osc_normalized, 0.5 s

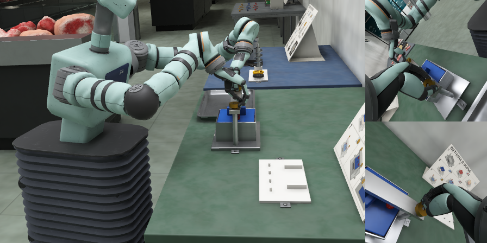R 586 -98 145, 0 0 -100, 100 -6 0, 0, tips 22 51 92, 20 54 104, 5 54 104. L 547 100 144, 0 -1 -100, 5 100 -1, 20, tips 22 -26 103, 19 -58 105, 5 -59 105. Base. Camera 891 -1467 558, -31 90 -31, 95 31 -6

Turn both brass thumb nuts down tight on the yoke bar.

[0.014, 0.005, 0.003, 0.000, 0.000, 0.000, 1.00, -0.001, 0.011, 0.003, -0.005, -0.017, -0.002, -0.002, -0.023, -0.002, -0.015, -0.011, 0.000, -0.007, 0.005, 0.003, 0.91, -0.008, -0.001, 0.003, 0.000, 0.000, 0.000, 0.000, 0.000, 0.000, 0.000, 0.000, 0.000]
